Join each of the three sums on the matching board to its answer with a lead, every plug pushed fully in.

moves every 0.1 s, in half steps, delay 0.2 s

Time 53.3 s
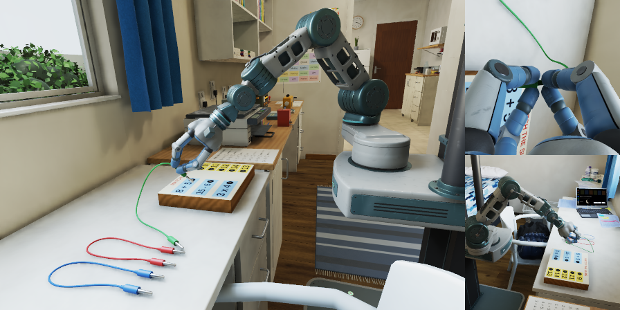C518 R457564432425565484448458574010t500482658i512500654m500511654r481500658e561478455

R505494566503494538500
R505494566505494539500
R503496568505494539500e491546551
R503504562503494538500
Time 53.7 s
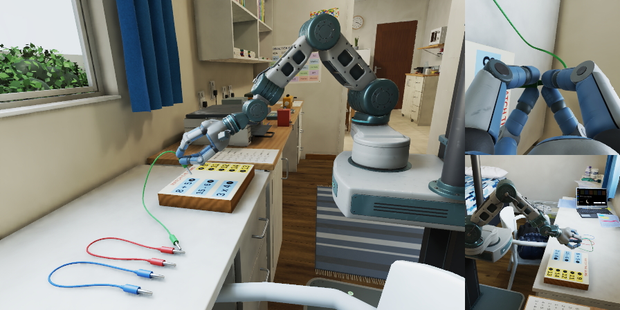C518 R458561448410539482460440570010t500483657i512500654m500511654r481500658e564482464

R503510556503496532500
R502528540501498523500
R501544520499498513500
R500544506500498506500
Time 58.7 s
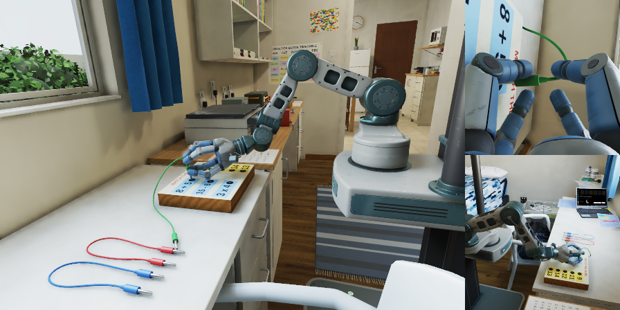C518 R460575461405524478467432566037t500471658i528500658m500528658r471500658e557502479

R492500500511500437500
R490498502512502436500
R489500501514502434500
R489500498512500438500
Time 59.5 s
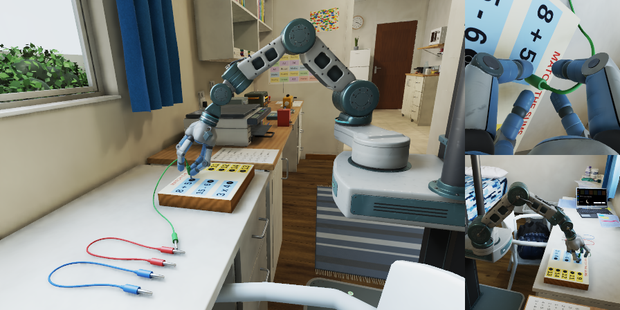C518 R458577460455588488424469557038t500471658i529500658m500528658r471500657e550481469

R500498500501500496500
hold
hold
R499502501500500497500t500507500i493500500m500494500r506500500
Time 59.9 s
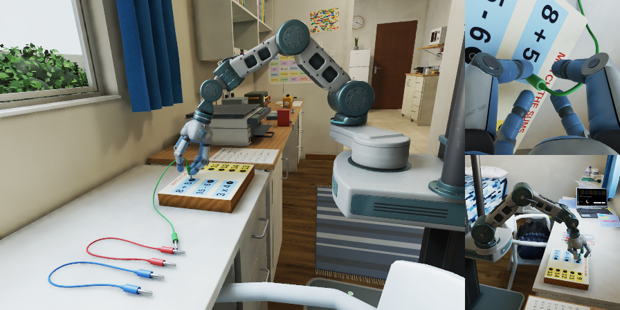C518 R458577460463592489421475556038t500471658i529500658m500528658r471500657e545482468

R499502501498500496500t500513500i487500500m500488500r512500500
R499502501498500496500t500513500i487500500m500488500r512500500
R499502501500500494500t500506500i494500500m500494500
Rt500500499i495500499m500494499r500500499
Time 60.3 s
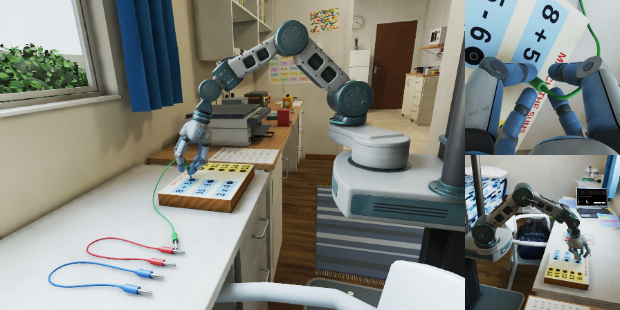C518 R457577460465593489421477557022t500480658i521500658m500521658r479500658e544482468

R499504499t500508496i491500495m500492496r510500495
Rt500514493i482500490m500484491r519500490
R500502500499500501500m500486491
R504502501499500510500t500513493m500485491r520500489
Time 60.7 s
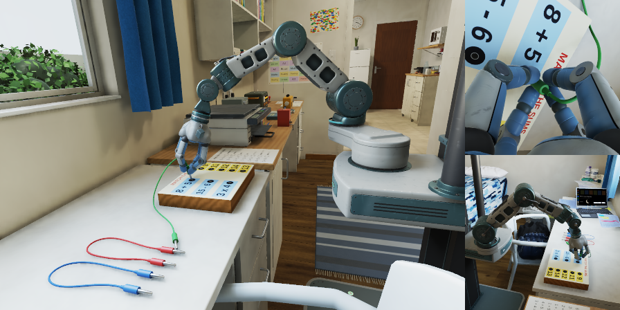C518 R457578460467594489420479556011t500483657i513500656m500514656r481500657e543483468

R508502500501500520500t500515492i484500490m500484490r522500488
R513502498503500524500t500516491i482500488m500482488r524500486
R510502498502500521500t500515492i484500490m500484490r522500488
R506506500501500514500t500512495i489500494m500488494r518500491
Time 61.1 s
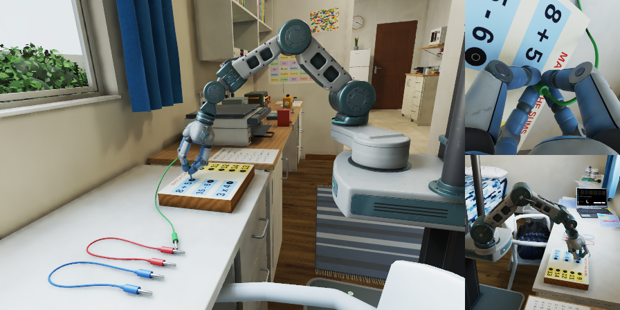C518 R459578461459590489423471556009t500484657i511500655m500512655r482500657e546482469

R501512499
R499518499t500514493i486500492m500486492r521500489
R499524499t500515492i483500490m499483489r523500487
R500528500t500517490i481500488m499480487r526500485
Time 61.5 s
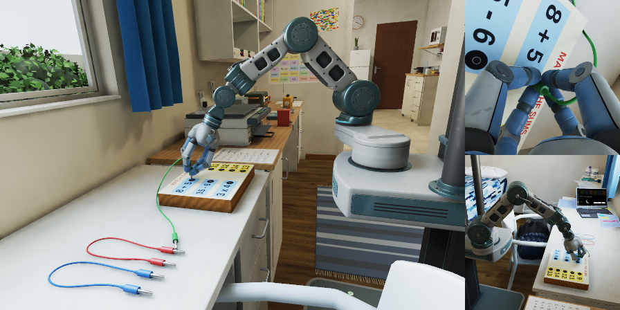C518 R460579460451587490425465556010t500484657i511500656m500513656r482500657e550481468

R500524500t500517491m499481488r525500485
R497528500m499481488
R499530499t500516491m499481488
hold
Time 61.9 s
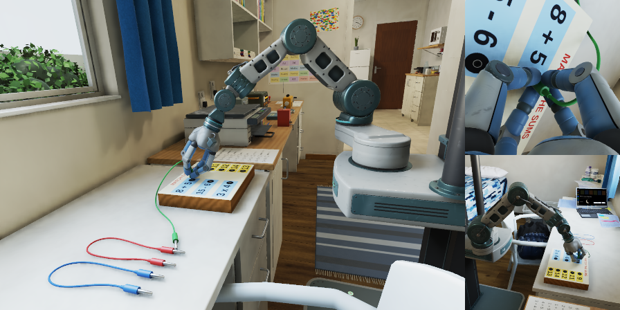C518 R460583461451587490425465556009t500485657i511500655m500512655r482500657e549482468

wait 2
R499508499t500508496i491500495m499490495r513500494
Rt500500501i501500500m500501500r499500500
R499506499t500498500i502500500m500502500r498500500
R500502500t500496500i504500500m500504500r496500500
R506492500499502499500t500489499i513500500m500511500r489500500
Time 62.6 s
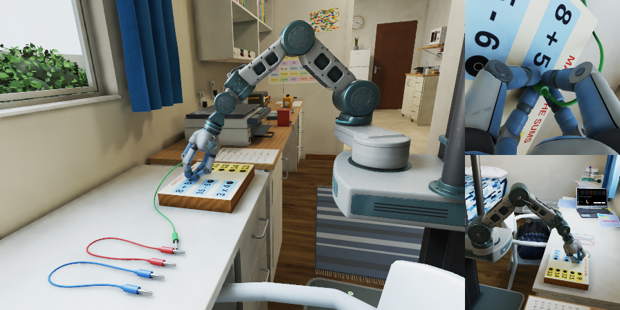C518 R460584461451587490425465556011t500484657i512500655m500513656r482500657e548483468

R514476502497506497500t500488500i514500501m500513501r487500501e523490502
R529446504494512495500t500492501i511500502r492500501e544476502
R537422501492518490500t500498500m500505501r499500500
R530416481489528485500i503500501m500502501r502500500
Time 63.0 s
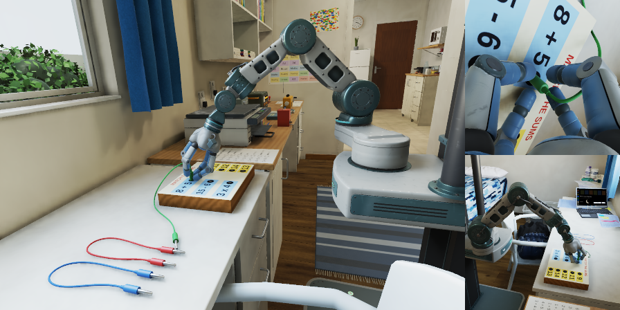C518 R462580461452587490427467559034t500472657i524500656m500524656r470500657e553480468

R515418457485538481500t500501500
R502432432483548477500
R493452415483556474500m500501500
R488486403485558475500
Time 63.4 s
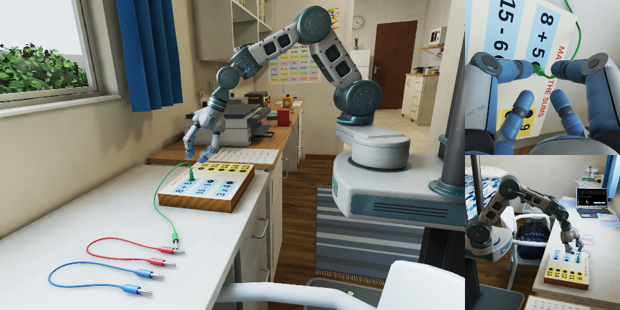C518 R467564457458590491437478574037t500471657i528500657m500528657r471500657e559474466

R486512399487556475500
R489526399489556476500
R488530400490556478500
R488534400492556479500e432536441
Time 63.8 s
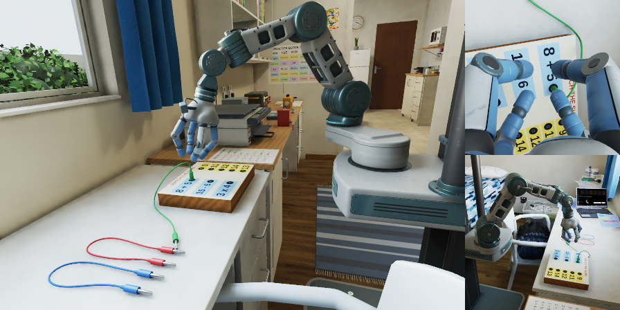C518 R466560437472596495471496595038t500472657i528500657m500529657r471500657e550474457

R488538403493556481500e433540440
R490544404496554480500e435544438
R490546410498554482500
R492552425499546486500
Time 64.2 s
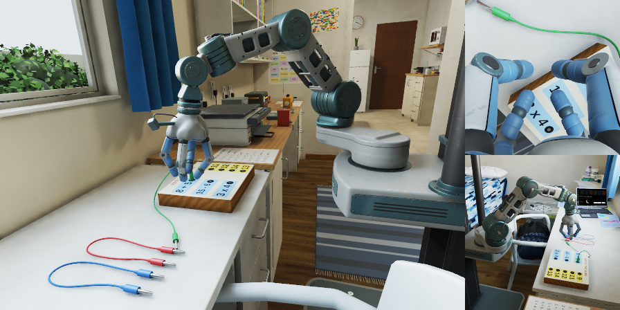C518 R464568414489599498518504598038t500472657i528500657m500529657r471500657e532483440

R494554446499536489500
R499548472498522493500
R498538490500510497500
R500520500
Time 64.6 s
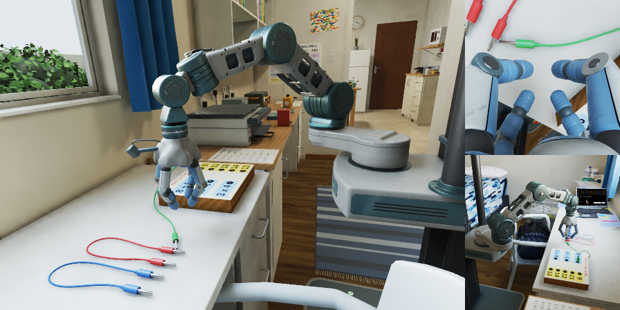C518 R463578400499600500546500589038t500472657i528500657m500529657r471500657e524489432

R500506500
hold
hold
R496506499t500505500i495500500m500496500r504500500
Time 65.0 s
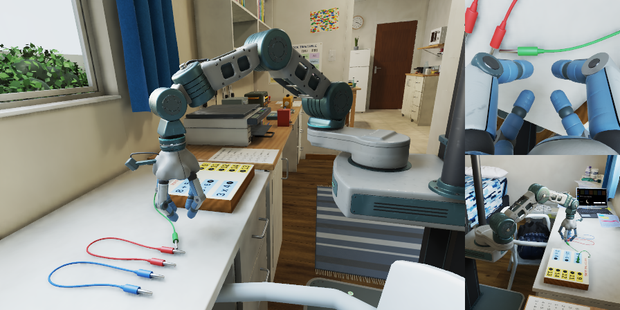C518 R463583399501600500550499587038t500472657i528500657m500529657r471500657e522492431

R489516498
R477530495m500496500r504500500
R470540494t500503499i495500498m500495498r505500498
R477544495t500501500i499500500m500501500r499500500
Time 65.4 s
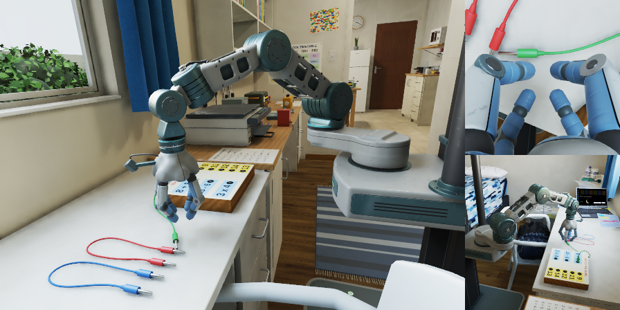C518 R461586398500600500549499587031t500476657i525500657m500526657r475500657e519494429

R489540498t500499500m500500501r500500501
R496530499499500501500t500499501
R499520499t500504500i496500500m500496500r504500500
R500510500m500495500r505500500
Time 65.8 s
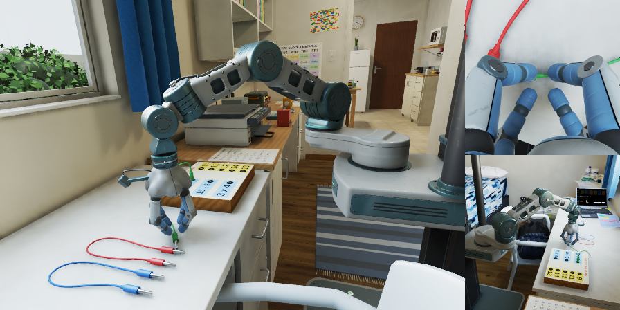C518 R457594397501600500549499587028t500477657i523500657m500524657r476500657e515499428

Rt500505500i495500500m500495500r505500500
R500502500t500499500i496500500m500495500r499500500
R500504500t500502499i498500499m500497499r504500498
R499506501t500504498i495500497m500495497r508500497
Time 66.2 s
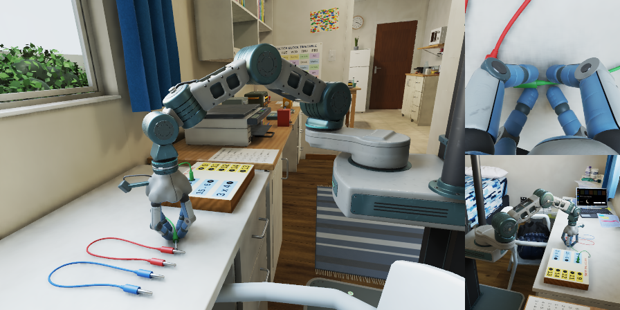C518 R457596397500600500549500587021t500480658i519500657m500520658r479500658e515500427

R500504503
Rt500505498m500497498
hold
hold
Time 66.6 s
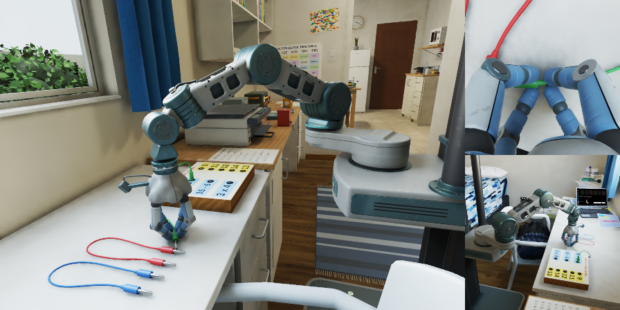C518 R457596397500600500549500587015t500481657i514500655m500515655r480500657e515500427

hold
R500496503
R500488503
R500474500
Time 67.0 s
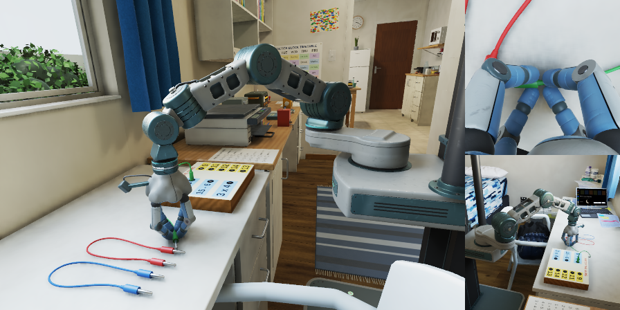C518 R457596397500600500549500587014t500481657i513500654m500514655r481500657e515500427

R501466499
R501470499
R500480500
R500490500
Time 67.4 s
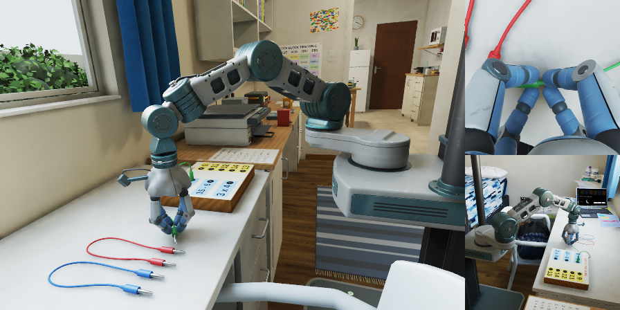C518 R457592397500600500549500587013t500481657i513500654m500514655r480500657e516498428

hold
hold
hold
R499492501500496503500i498500499m500499499r508500496
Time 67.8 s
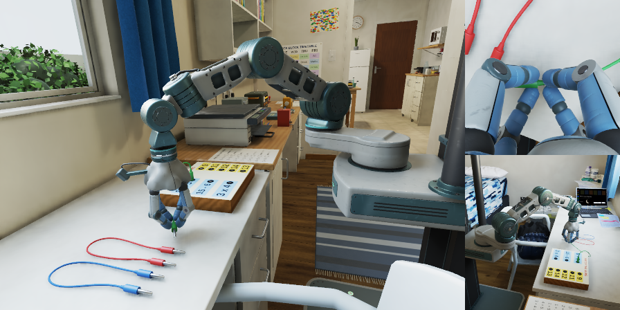C518 R457589397500600500549500587013t500481657i513500654m500514655r480500657e516496428

R500480503499492507500t500505498m500498499e522492512
R508464510496484513500
R515452519497478519500
R520444529498474523500
